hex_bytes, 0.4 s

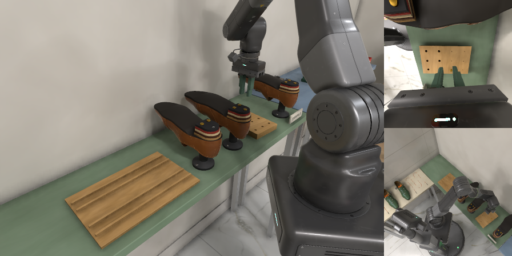R 199 380 918, 0 100 -1, -70 0 71, 22. Camera 519, 0 50 86, 100 0 0

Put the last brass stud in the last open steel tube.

5B7869AC1800800800CC3
